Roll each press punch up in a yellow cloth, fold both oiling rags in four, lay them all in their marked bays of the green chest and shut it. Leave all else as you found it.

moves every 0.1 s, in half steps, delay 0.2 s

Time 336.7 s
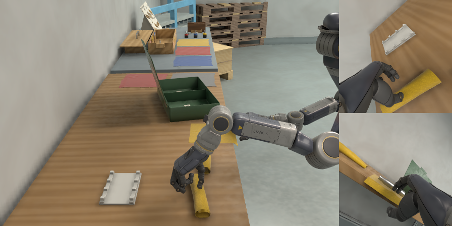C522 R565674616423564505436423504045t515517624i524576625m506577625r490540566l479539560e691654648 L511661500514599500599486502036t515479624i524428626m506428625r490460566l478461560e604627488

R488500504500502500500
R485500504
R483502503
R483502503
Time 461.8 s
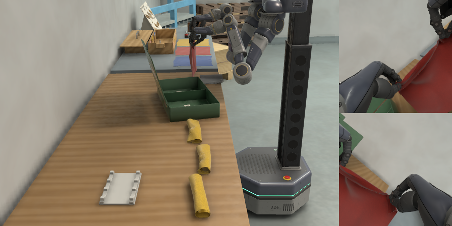C522 R533610835450587494414450488000t516542624i523547625m507551626r490543556l478542551e599653848 L530617785452587512584550478000t519456623i526445626m508450623r490457556l478458551e588642719

R496506502498500499500 L496506502
R493510503499500497500 L492512502
R489514502 L489514502499500497500
R483514501502500494500 L483512501499500494500
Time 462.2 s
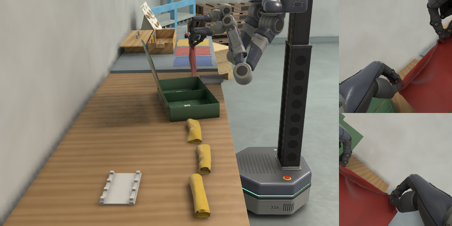C522 R532612835451587493414451489000t516542624i523547625m507551626r490543556l478542551e600653848 L529619786452587512584550478000t519456623i526445626m508450623r490457556l478458551e589643720

R477514502501500491500 L477512502498500492500e483486496
R472514503501500491500 L474514502497500491500
R472514503502500489500 L472514503497500491500
R474512502502500489500 L473514504497500491500
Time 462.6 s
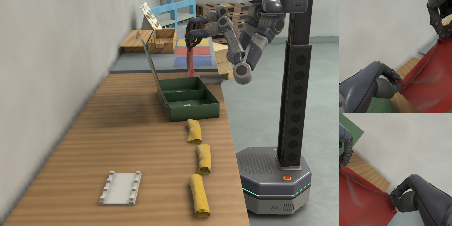C522 R526615835457590494411456488000t516542624i523547625m507551626r490543556l478542551e598653848 L524622786457590511587544478000t519456623i526445626m508450623r490457556l478458551e587641719

R474514502499500490500 L473514504498500489500
R474516502501500488500 L474516502498500489500
R474518502501500488500 L474518502498500489500
R474518502502500489500 L474518502496500488500
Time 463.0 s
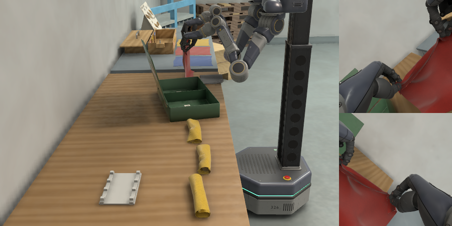C522 R520619835465594495407465487000t516542624i523547625m507551626r490543556l478542551e594650848 L518626786465593509590536477000t519456623i526445626m508450623r490457556l478458551e583638720

R476520503503500488500 L476518503496500488500
R477518502501500488500 L479518503498500489500
R480516501501500488500 L482516502498500489500
R483514501501500491500 L483514503498500492500
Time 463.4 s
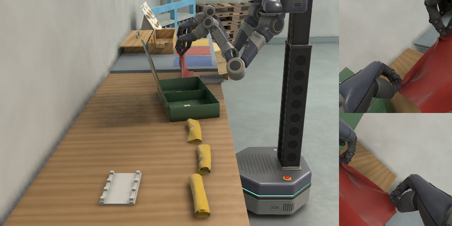C522 R515624836474596496404474487000t516542624i523547625m507551626r490543556l478542551e591648848 L512631787474596507593526476000t519456623i526445626m508450623r490457556l478458551e580636722

R487512501502500494500 L486512503497500493500
R494506501 L493506500
hold
R503498499500500500500
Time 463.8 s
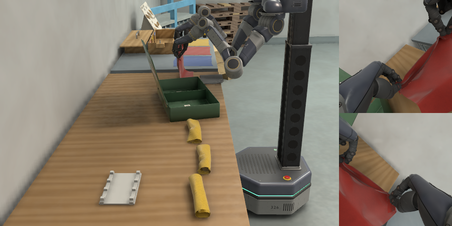C522 R512627836479598497403479487000t516542624i523547625m507551626r490543556l478542551e589646848 L509633787480598505595521476000t519456623i527445626m508450623r490457556l478458551e577634723

hold
L502498501
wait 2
R496506502501500498500 L496504502501500498500e497492498
R489512502499500497500 L489510502499500497500
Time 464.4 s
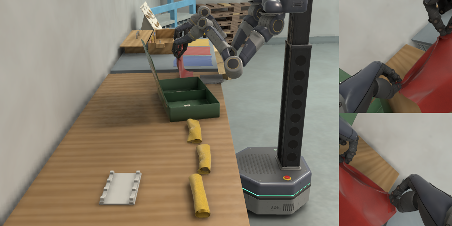C522 R512626836479598497403479487000t516542624i523547625m507551626r490543556l478542551e589646848 L509633787479598505595521476000t519456623i527445626m508450623r490457556l478458551e578634723

R482518502501500496500 L482514502499500497500
R478522504501500496500 L479516503499500497500
R478522504501500496500 L479516503499500497500
R478520504501500496500 L479516503498500496500
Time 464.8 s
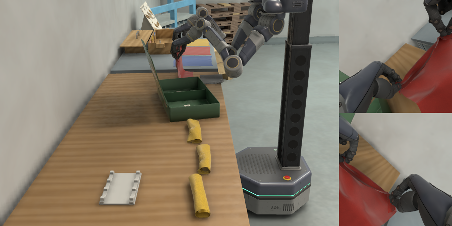C522 R509630836482598498403482487000t516542624i523547625m507551626r490543556l478542551e588646848 L506636787481598505595519476000t519456623i527445626m508450623r490457556l478458551e577633723

R476520503501500496500 L478516504498500496500
R476522503 L478516504499500497500
R478524504501500496500 L477516502499500497500
R481524504501500496500 L477516502499500497500
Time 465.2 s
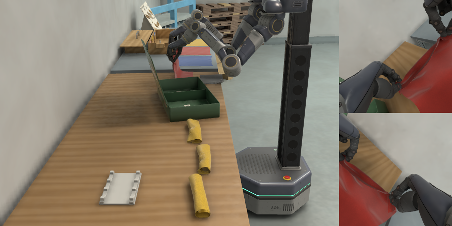C522 R503635837486599498402486486000t516542624i523547625m507551626r490543556l478542551e587645849 L501640788485599504596516476000t519456623i527445626m508450623r490457556l478458551e575632725

R487524501499500497500 L478518504499500497500
R497524501501500498500 L478518504499500497500
R514522500 L481518504498500496500
R527518499501500503500 L486520503498500496500
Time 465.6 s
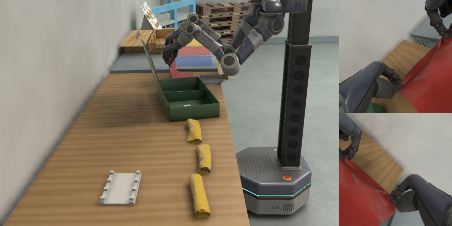C522 R499641837489599498402489486000t516542624i523547625m507551626r490543556l478542551e587645849 L495644788487599503596513476000t519456623i527445626m508450623r490457556l478458551e573631727

R533518498 L500520500
R533516498499500502500 L516520498502500501500
R531516497499500502500 L526516498502500504500
R530518498 L528516497e522520488
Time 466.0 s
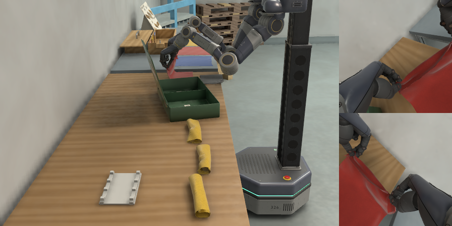C522 R504645837488599499402488486000t516542624i523547625m507551626r490543556l478542551e593650849 L493649789489599502596511475000t519456623i527445626m508450623r490457556l478458551e574633727

R530518498 L529516500501500503500e519518489
R529520500499500502500 L527516499501500503500e523520491
R527522499 L527518499
R527522499 L526518498
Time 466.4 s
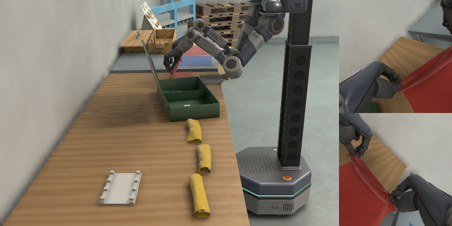C522 R510649836487599498402487486000t516542624i523547625m507551626r490543556l478542551e600654850 L499653788487599503596514475000t519456623i527445626m508450623r490457556l478458551e579637725

R526522498 L523518498
R523522498 L521516497
R520518499 L519514501
R518516498 L514512500
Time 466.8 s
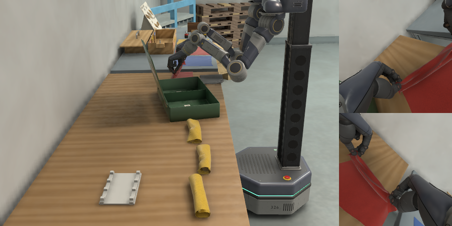C522 R516654836486599498402486487000t516542624i523547625m507551626r490543556l478542551e607657851 L504657788487599503596514476000t519456623i527445626m508450623r490457556l478458551e584641725

R516514498 L513512499
R513512499 L511508498
R510508499 L510506499
R507504500 L507504500
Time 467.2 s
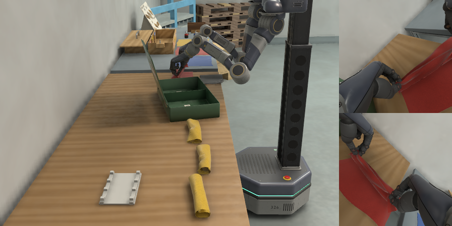C522 R519658836486599498402486487000t516542624i523547625m507551626r490543556l478542551e612659852 L507660787487599503596514476000t519456623i527445626m508450623r490457556l478458551e587644725

hold
R503500502
hold
hold
R507502500 L506502502
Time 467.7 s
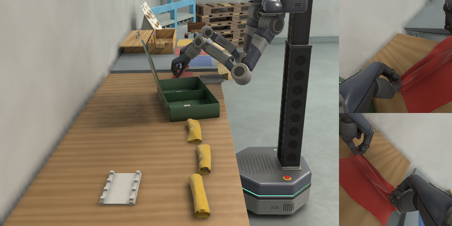C522 R520659836486599498402486486000t516542624i523547625m507551626r490543556l478542551e613659852 L507661787487599503596514476000t519456623i526445626m508450623r490457556l478458551e588644725

R513506499501500503500 L510504499501500503500
R514510500499500504500 L511506498
R514510500499500504500 L510506499502500504500
R514510500 L510506499
